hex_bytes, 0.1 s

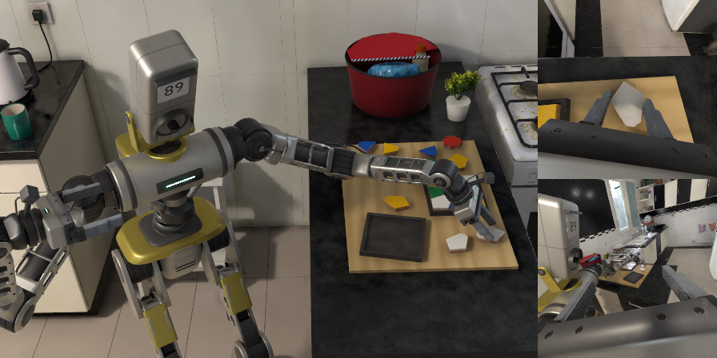R -366 817 1014, 86 9 51, 51 -3 -86, 110. L 503 1272 1389, 61 77 -21, -33 0 -94, 53. Base. Camera 2131, -4 61 79, 100 7 0

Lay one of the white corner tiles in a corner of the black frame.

80080080080080080000082E80C7A18118007E9A09800800800
